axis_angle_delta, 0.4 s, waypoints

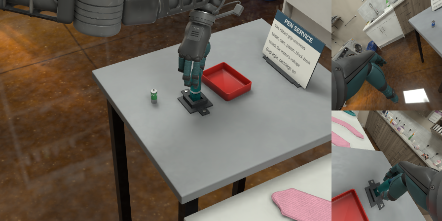R 442 -588 81, -4 -1 -100, -93 -37 4, 33, tips 15 23 124, 24 71 126, 6 71 126, -10 40 66. L 381 -77 137, 0 0 -100, -100 0 0, 96, tips 15 12 123, 21 -106 124, 4 -106 125, -13 -107 122. Camera -370 -1308 916, 53 54 -66, 71 -70 -1

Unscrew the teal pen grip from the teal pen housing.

right position: 0.0 0.0 0.0; rotation: 0.21 -0.14 0.97 0.1; gripper: 0.8; thumb: 0.0 0.7 0.0; index: 0.0 -0.9 0.0; middle: 0.0 -0.9 -0.1; ring: 0.0 0.0 -0.1
left position: 0.0 0.0 0.0
